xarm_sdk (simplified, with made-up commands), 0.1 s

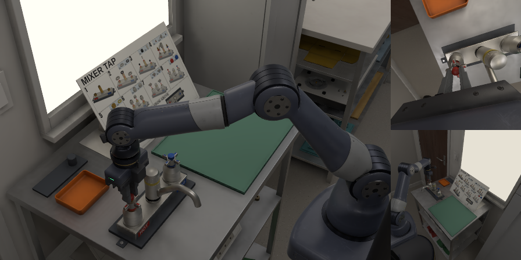R 498 397 994, 0 0 -100, 14 -99 0, 18. Base. Camera -145 928 1917, 48 -59 -65, -77 -64 1
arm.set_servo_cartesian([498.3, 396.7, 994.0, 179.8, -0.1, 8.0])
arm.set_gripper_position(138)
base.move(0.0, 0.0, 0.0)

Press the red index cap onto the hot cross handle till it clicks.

arm.set_servo_cartesian([497.6, 396.4, 989.1, 179.8, -0.2, 8.0])
arm.set_gripper_position(0)
base.move(0.2, 0.1, 0.0)
